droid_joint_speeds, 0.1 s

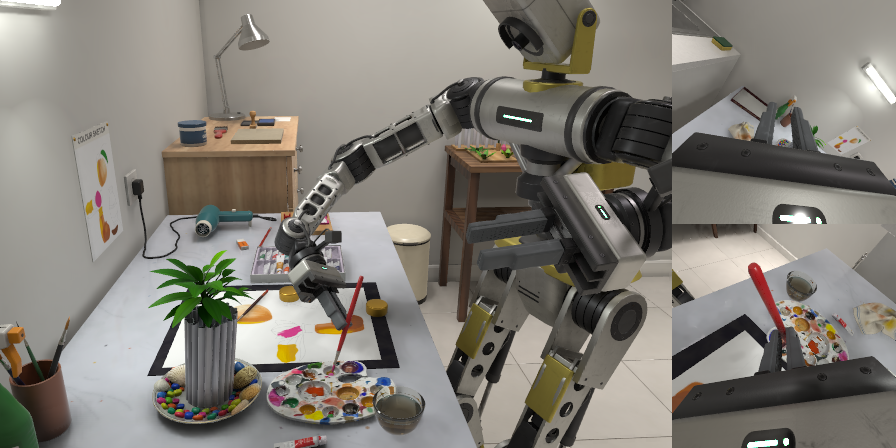R joints 57 30 -81 71 -52 54 58, 461 -6 83, -14 84 -52, 77 42 47, 8. L joints 109 101 -110 117 -101 5 -144, 497 396 386, 96 -28 -10, -20 -86 47, 22. Torso joints 424. Base. Camera 812 762 572, -38 -86 -34, -91 40 0

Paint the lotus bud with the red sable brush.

[0.01, -0.01, -0.01, 0.01, -0.01, -0.01, 0.02, 1.00, 0.00, 0.00, 0.00, 0.00, 0.01, 0.00, -0.01, 0.80, 0.000, 0.000, 0.000, 0.00]
